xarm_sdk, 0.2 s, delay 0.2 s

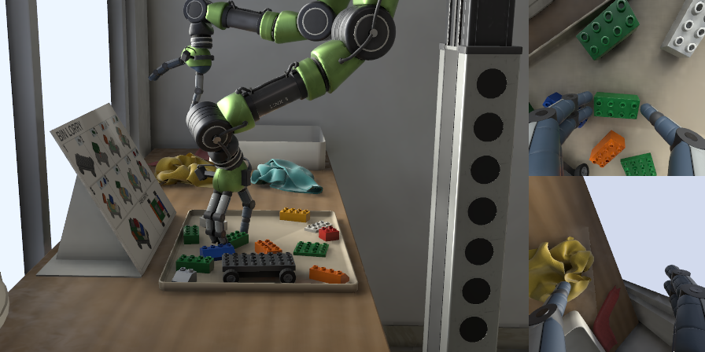R 624 -369 253, 58 -5 -81, 78 -25 57, 126, tips 0 -75 146, 12 74 147, -12 74 147. L 420 248 33, 0 0 -100, -55 -84 0, 66, tips 0 42 146, 12 -41 146, -12 -41 146. Base. Camera 327 1616 453, 2 -98 -22, -100 -2 1
right.set_servo_cartesian([623.6, -368.5, 253.4, 144.7, -6.4, 76.6])
right.set_gripper_position(850)
right.move_thumb(0.0, -74.9, 145.6)
right.move_index(11.5, 73.7, 146.7)
right.move_middle(-11.5, 73.7, 146.7)
left.set_servo_cartesian([419.8, 248.0, 32.8, -179.9, -0.1, -33.2])
left.set_gripper_position(444)
left.move_thumb(0.0, 41.7, 145.7)
left.move_index(11.5, -41.3, 146.3)
left.move_middle(-11.5, -41.3, 146.3)
base.move(0.0, 0.0, 0.0)

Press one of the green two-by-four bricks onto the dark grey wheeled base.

right.set_servo_cartesian([623.4, -368.5, 253.5, 144.7, -6.4, 76.6])
right.move_index(11.5, 73.6, 146.8)
right.move_middle(-11.5, 73.6, 146.8)
left.set_servo_cartesian([419.4, 247.9, 28.1, -179.8, -0.1, -33.2])
left.set_gripper_position(451)
left.move_thumb(0.0, 39.9, 145.7)
left.move_index(11.5, -39.0, 146.8)
left.move_middle(-11.5, -39.0, 146.8)
base.move(-0.1, 0.2, 0.0)
